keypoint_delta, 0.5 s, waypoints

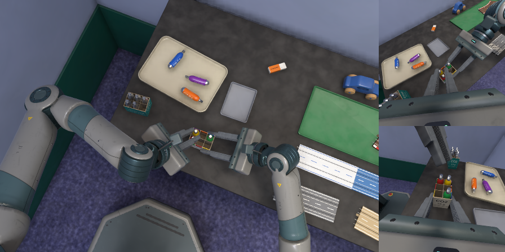R 62 1013 167, -74 61 28, 35 0 94, 50. L 11 912 172, 50 77 39, 61 0 -79, 17. Camera 1050, 0 98 21, 100 0 0

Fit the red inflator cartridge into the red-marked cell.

R501499501502501504497501494 L499514498500500502500500502
